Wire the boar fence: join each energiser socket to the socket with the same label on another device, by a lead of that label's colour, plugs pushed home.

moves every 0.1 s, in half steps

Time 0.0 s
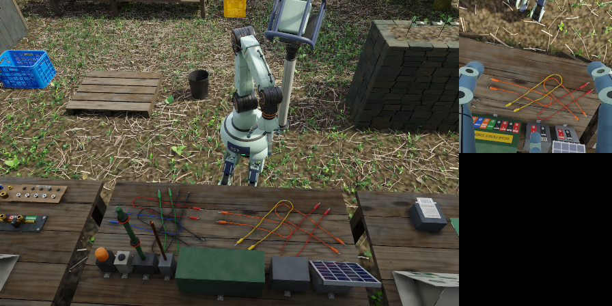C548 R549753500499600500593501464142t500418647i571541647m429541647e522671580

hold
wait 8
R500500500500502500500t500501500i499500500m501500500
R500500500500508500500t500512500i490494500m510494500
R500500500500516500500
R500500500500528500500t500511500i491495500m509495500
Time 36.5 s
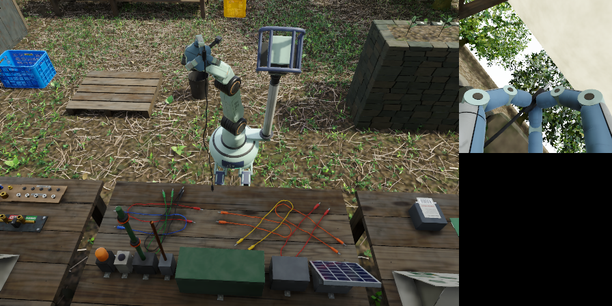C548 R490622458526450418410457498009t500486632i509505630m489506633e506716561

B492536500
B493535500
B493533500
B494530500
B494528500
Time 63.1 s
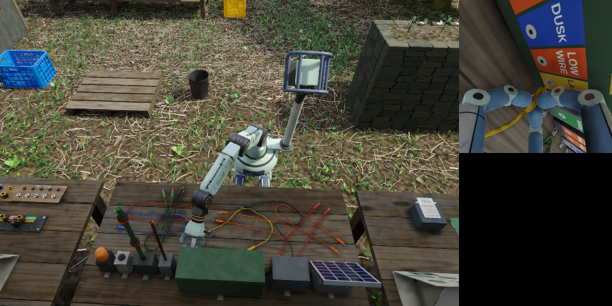C548 R464835399479573435422447467009t500486632i509505631m489507632e517779517

R501500490
R500500489
R500500489
Rt500509493i499500501m510490489
Rt499510493i497499500m512490489
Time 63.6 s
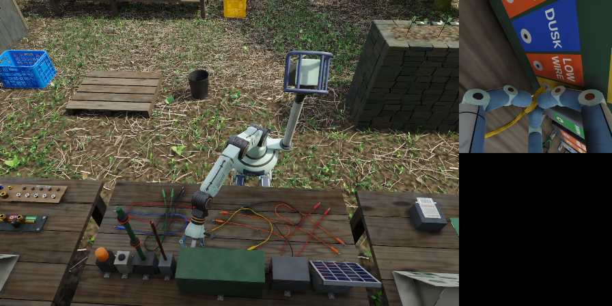C548 R465835397479573435422447466010t500486632i510505631m488506632e516782516

Rt499511492i496498499m512489488
Rt499509493i498499500m510490490
Rt500508495i499500501m509491492
hold
Rm509491491
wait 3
R500500497t500504497m505495495
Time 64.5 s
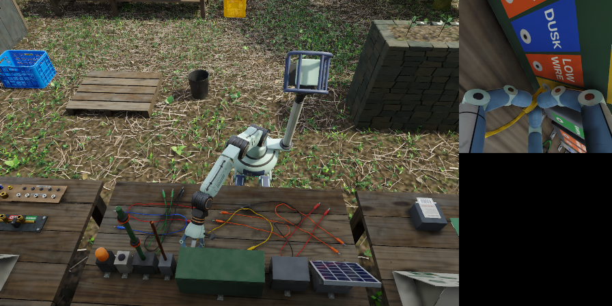C548 R464835397479573435422447467010t500486632i510505631m488506632e516782516

Rt500500499i499500500m501500500
R500502503496498502500t500498500i502501500m498501500
R500502508489496500500t500497500i503502500m498501500
R501502520480492501500
R500504527473490502500
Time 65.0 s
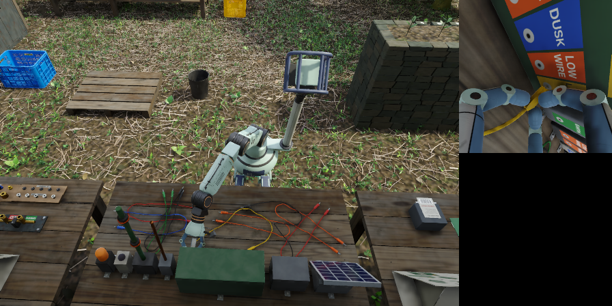C548 R465835398481567428423445468014t500483632i512507631m487507632e517777519

R498504526476494502500i502501500m499501500
R496504519483498503500t500505500i497498501m504498500
R499502510490498502500t500505501i497498501
hold
Rt500504500i496498500m504498500
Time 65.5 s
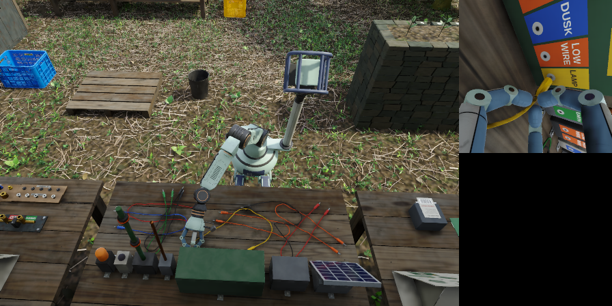C548 R464835402483556419425439474008t500487633i510506632m490506632e518771523

Rt500505500i496498500m504498500
R500500497i496498500m504498500
Rt500505500i496498500m504498500
R500500494t500501500i496498500m504497500
R500500492i495497500m500500499
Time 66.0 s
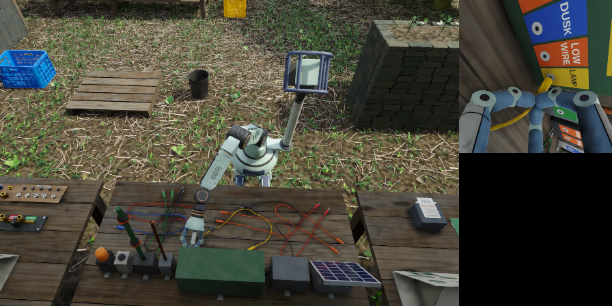C548 R464835402483556419425440474001t500491634i506504634m492505633e518771523

R500500489t500500499i494497499m500500499
R499500483t500502499i498499499m502500499
R499502480t500507496i494497494m510496495
R498502479t500512492i489494489m516492488
R498504476t500511493i490494491m514493490
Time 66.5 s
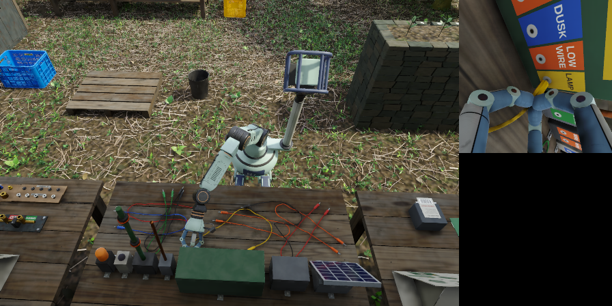C548 R464835401483556419425440474000t500489633i503502631m491504633e517773522

R498504473500500500500t500508496i493496495m511495494
R498504473t500506498i497499498m508497497
hold
hold
hold
